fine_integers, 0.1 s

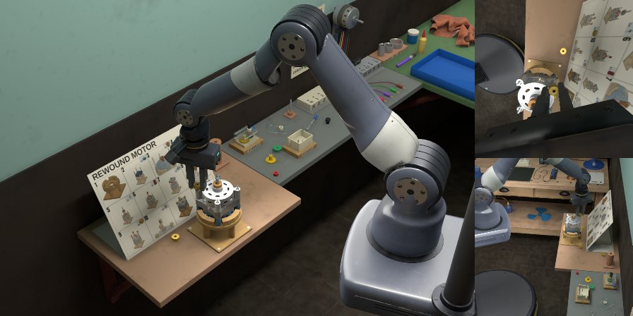R 566 -42 160, 0 -1 -100, 100 2 0, 19. Base. Camera 54 1064 1189, 27 -74 -62, -94 -34 -1
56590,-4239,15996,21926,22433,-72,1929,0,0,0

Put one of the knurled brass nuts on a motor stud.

56589,-4329,15834,26536,16681,19,948,-5,3,-6
